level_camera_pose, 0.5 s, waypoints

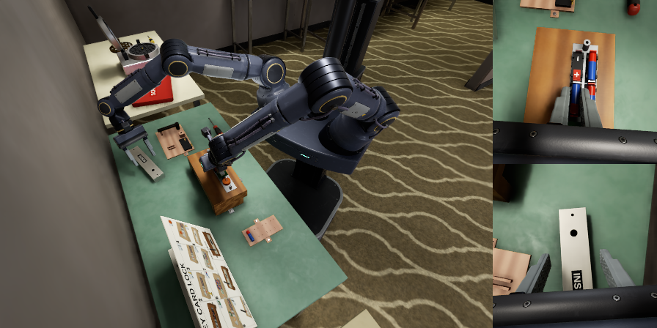R -416 724 654, 36 85 -37, -72 0 -70, 66. L -129 688 586, -26 85 47, 87 0 49, 13. Base. Camera 783, -1 76 65, 100 1 0
R396681414536585463428500430066 L468672397474585547587500549013 B500500500

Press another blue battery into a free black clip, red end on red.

L469662395481585548593500537013
